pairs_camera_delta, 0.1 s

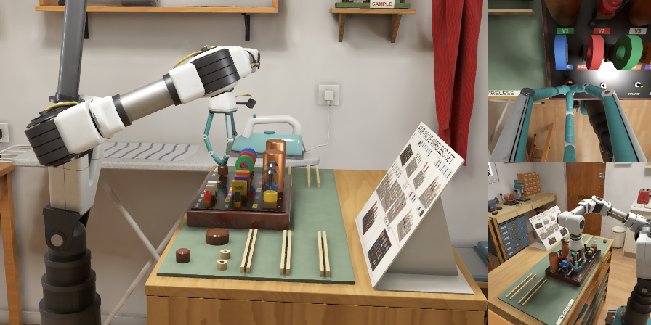R -62 -5 1861, -1 97 23, -57 18 -80, 1, tips 0 -7 199, 6 3 200, -6 4 200. Base. Camera 527, 1 -97 -23

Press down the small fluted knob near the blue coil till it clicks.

position x=+0 y=+3 z=+0 grip=-1 thumb thumb_x=+0 thumb_y=+1 thumb_z=+0 index index_x=+0 index_y=+0 index_z=+0 middle middle_x=+1 middle_y=-1 middle_z=+0 | base forward=+0 left=+0 turn_left=+0.0
